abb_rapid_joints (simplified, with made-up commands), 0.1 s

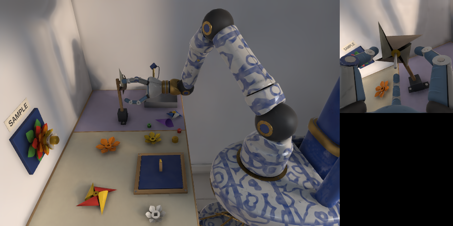R joints 59 46 -2 114 122 80 -14, 511 -381 179, 100 -7 0, -4 -53 -85, 89, tips 0 -52 147, 46 27 147, -46 27 147. Torso joints 480. Base. Camera 413 467 660, -8 -80 -59, -100 10 0
MoveAbsJ [59.5,45.8,-1.8,113.6,121.9,80.0,-13.9], v10, fine, tool0;
g_MoveTo 89.5;
Set_thumb [0.0,-52.3,147.0];
Set_index [45.8,26.6,146.8];
Set_middle [-45.7,26.5,146.7];
Set_torso [480.3];
Set_base [0.0,0.0,0.0];

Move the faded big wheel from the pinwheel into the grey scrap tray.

MoveAbsJ [58.9,46.2,-1.6,112.8,122.6,79.5,-14.9], v40, fine, tool0;
Set_index [45.5,26.3,146.7];
Set_middle [-45.7,26.4,146.7];
Set_base [0.0,-0.2,0.0];
